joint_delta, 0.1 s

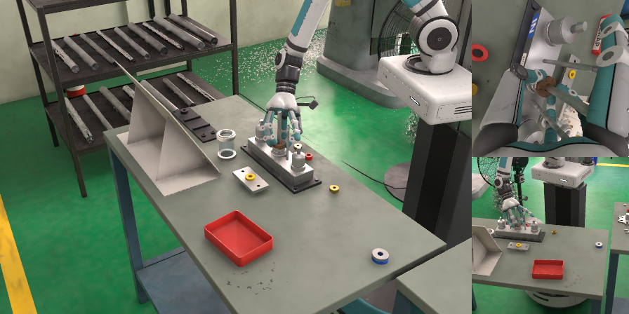R joints 16 34 125 74 40 -74, 531 31 84, 28 57 -78, 96 -21 19, 30, tips 0 -25 146, 103 -33 137, 11 14 143, -14 22 147, -102 -33 138. Torso joints 752. Base. Camera 906 1274 857, -16 -83 -54, -98 21 -3

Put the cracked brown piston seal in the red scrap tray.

R500492501493502509485t500508497i494502504m501501501r503491497l507502504
